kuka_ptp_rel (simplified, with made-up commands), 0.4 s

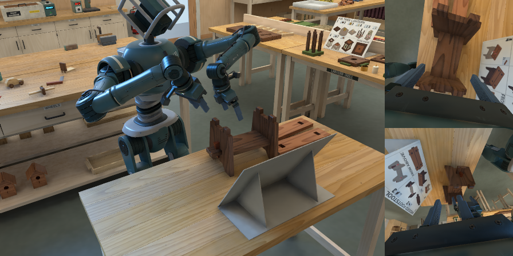R joints 92 47 -66 94 -65 88 -37, 474 -137 1232, 0 56 -83, -100 1 0, 38. L joints 112 21 -107 107 97 -94 153, 419 104 1105, 13 34 -93, 94 -33 1, 110. Torso joints 488. Base. Camera 1246 -897 1726, -65 60 -47, 70 72 -4

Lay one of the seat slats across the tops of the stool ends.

R: PTP_REL {A1 -0.14, A2 0.09, A3 -0.03, A4 0.12, A5 -0.06, A6 -0.13, A7 -0.06}
L: PTP_REL {A1 -0.26, A2 15.43, A3 -1.65, A4 -0.48, A5 -3.11, A6 2.73, A7 -14.20}
SET_torso({t1 1.2})
